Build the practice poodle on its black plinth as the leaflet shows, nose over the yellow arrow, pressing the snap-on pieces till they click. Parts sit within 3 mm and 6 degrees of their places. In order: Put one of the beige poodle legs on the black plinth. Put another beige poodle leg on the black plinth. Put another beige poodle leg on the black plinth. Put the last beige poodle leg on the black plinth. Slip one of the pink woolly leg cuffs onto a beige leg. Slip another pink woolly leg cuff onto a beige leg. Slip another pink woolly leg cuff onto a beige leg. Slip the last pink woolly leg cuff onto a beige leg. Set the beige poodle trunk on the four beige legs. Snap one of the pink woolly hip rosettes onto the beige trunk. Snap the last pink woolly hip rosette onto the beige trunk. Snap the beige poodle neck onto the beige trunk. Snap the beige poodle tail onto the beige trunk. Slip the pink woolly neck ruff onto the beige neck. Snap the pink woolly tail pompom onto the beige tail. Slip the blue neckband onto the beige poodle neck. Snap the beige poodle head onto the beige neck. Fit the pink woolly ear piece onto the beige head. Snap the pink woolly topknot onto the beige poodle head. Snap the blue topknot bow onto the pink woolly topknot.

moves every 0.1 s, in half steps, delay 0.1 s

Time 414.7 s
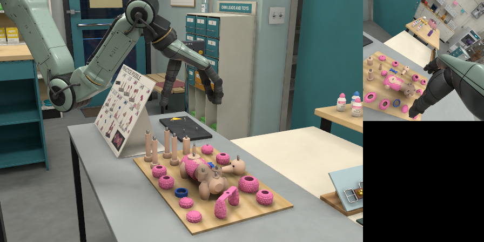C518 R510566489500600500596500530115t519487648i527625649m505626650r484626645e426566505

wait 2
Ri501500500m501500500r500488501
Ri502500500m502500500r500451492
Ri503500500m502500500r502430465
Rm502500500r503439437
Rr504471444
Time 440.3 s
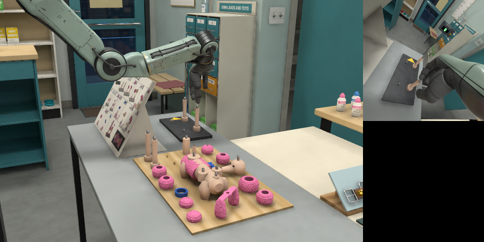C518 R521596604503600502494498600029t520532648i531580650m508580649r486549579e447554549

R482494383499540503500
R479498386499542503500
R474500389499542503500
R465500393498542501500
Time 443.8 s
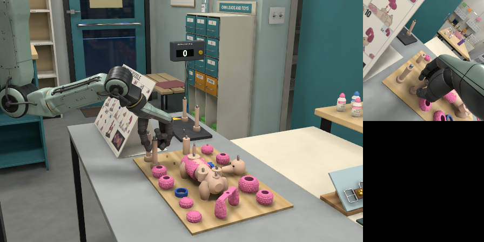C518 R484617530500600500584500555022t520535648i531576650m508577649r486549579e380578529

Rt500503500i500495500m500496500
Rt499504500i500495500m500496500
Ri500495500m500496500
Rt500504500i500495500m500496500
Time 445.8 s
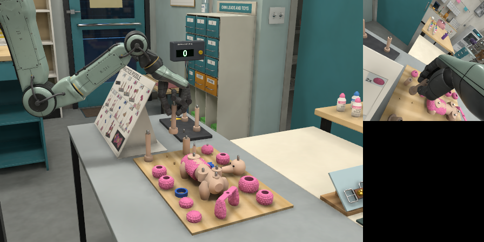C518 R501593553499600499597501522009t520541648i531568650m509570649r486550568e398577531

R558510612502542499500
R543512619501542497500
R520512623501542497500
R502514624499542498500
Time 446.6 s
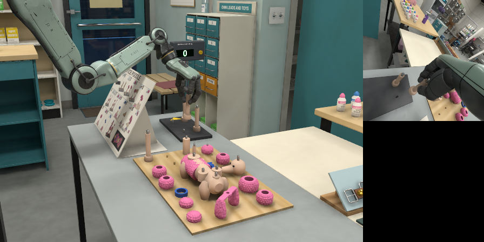C518 R511597606500600500592500460009t520541648i531568650m509570649r486551568e420566560

R457512609500534500500
R458514600500530500500
R463520587503524501500
R469528571503518501500
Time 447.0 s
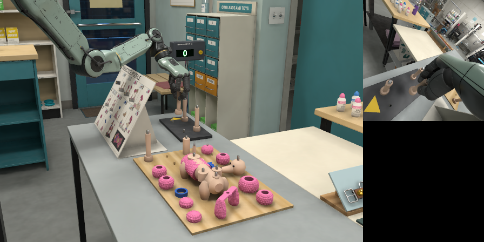C518 R502601631500600499578499437009t520541648i531568650m509570649r486551568e423555579

R475532557501514502500
R484532538501510502500
R492530517502508499500
hold
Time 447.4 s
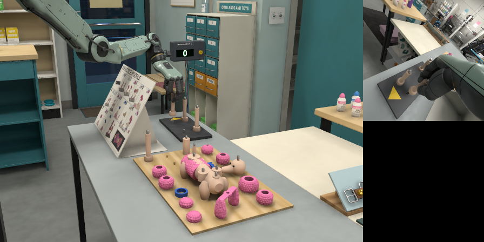C518 R497607643499600499570500428009t520541648i531568650m509570649r486551568e425545591

R500502500
hold
R500500500
hold
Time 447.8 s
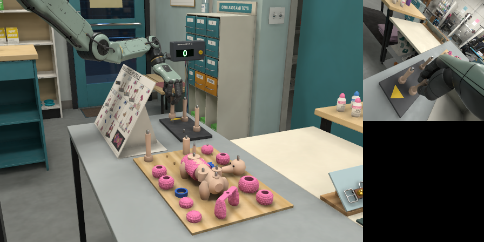C518 R496610644500600500568500427009t520541648i531568650m509570649r486551568e425545592

R501502502
R499502503497500499500
R499502503497500497500
R499504503497500497500
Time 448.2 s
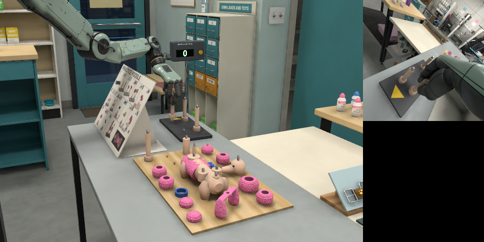C518 R496610645501600499568499427009t520541648i531568650m509570649r486551568e425544592

R501506502497500497500
R500508500
R500512500
R500516500
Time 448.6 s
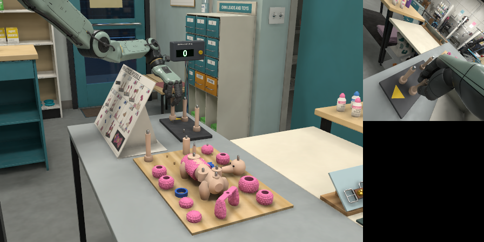C518 R496612645502600497568496427009t520541648i531568650m509570649r486551568e425542594

R500514500
R500512500
hold
hold
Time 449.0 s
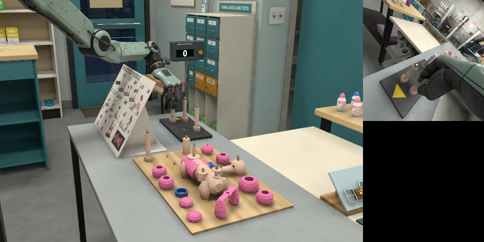C518 R496615645502600497568496427009t520541648i531568650m509570649r486551568e426541595

R499504498
R499510498t501514496i498492498m499492497r500501500
R500514500t502516495i498492497m499491496
R500518500t502517495i498491497
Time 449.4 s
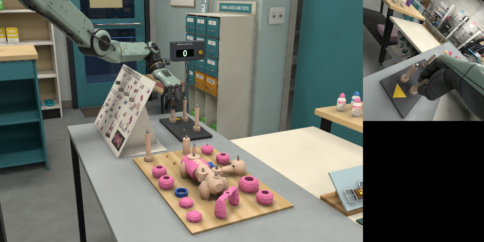C518 R496615645503600497568496427008t519541648i531568650m508570649r486551567e426541595

R497522499
R497526497
Rt502517494m500493497
R499520498
